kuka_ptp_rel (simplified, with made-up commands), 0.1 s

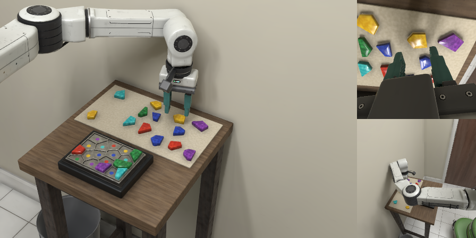R joints 7 86 92 67 -87 -86 -68, 762 -403 56, 1 0 -100, -9 -100 0, 44. Torso joints 394. Base. Camera -245 -476 836, 78 5 -63, 10 -99 4

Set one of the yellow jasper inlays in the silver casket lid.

PTP_REL {A1 0.23, A2 -0.21, A3 -0.03, A4 -0.66, A5 0.18, A6 0.18, A7 0.08}
